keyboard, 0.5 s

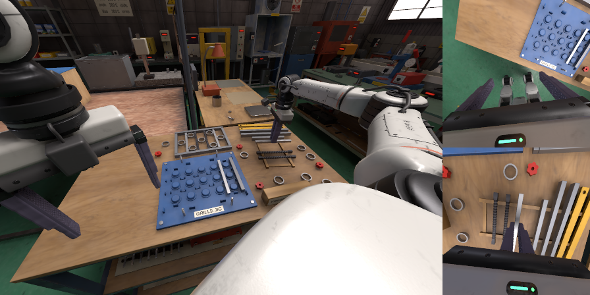R 254 424 584, -1 100 1, -5 -1 100, 11. L -191 253 150, 0 100 0, 73 0 68, 128. Base. Head -43 39. Camera 1346, 0 63 78, 100 0 0

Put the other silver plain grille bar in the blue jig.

R> a95 r21 s53 e18 x11
